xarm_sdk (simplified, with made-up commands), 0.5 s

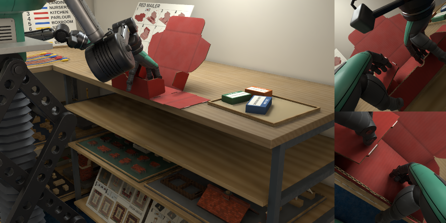R 420 -32 846, -18 0 -98, 98 2 -18, 86, tips 15 -4 125, 21 98 126, 4 95 125, -12 98 122, -28 98 106. L 407 87 904, 41 -20 -89, -81 38 -45, 72, tips 15 -4 124, 21 -92 125, 4 -90 125, -13 -90 121, -27 -91 108. Base. Camera -379 -1084 1205, 62 71 -32, 75 -66 -1
right.set_servo_cartesian([420.0, -32.0, 846.0, -169.7, 0.0, 91.3])
right.set_gripper_position(762)
right.move_thumb(15.0, -4.3, 124.8)
right.move_index(21.1, 98.4, 125.6)
right.move_middle(4.0, 95.1, 125.3)
right.move_ring(-12.3, 98.1, 122.0)
right.move_little(-27.8, 98.4, 105.5)
left.set_servo_cartesian([407.0, 86.9, 903.7, -153.0, -0.4, -115.3])
left.set_gripper_position(636)
left.move_thumb(14.9, -4.0, 124.4)
left.move_index(21.2, -91.7, 125.5)
left.move_middle(3.8, -89.7, 125.3)
left.move_ring(-12.8, -90.2, 121.1)
left.move_little(-27.3, -91.4, 108.4)
base.move(0.0, 0.0, 0.0)

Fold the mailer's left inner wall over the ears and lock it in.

right.set_servo_cartesian([414.4, -33.3, 837.2, -167.8, 0.1, 91.3])
right.set_gripper_position(748)
right.move_thumb(15.1, -4.2, 124.8)
right.move_index(21.1, 98.5, 125.4)
right.move_middle(4.0, 92.1, 126.3)
right.move_ring(-12.3, 98.3, 122.0)
right.move_little(-27.4, 98.6, 105.4)
left.set_servo_cartesian([430.6, 90.9, 899.6, -154.1, 0.0, -119.3])
left.set_gripper_position(617)
left.move_thumb(14.9, -3.6, 124.4)
left.move_index(21.6, -87.5, 126.3)
left.move_middle(3.9, -89.6, 125.3)
left.move_ring(-12.8, -90.9, 121.1)
left.move_little(-27.3, -90.9, 109.0)
base.move(0.1, 0.1, 0.0)
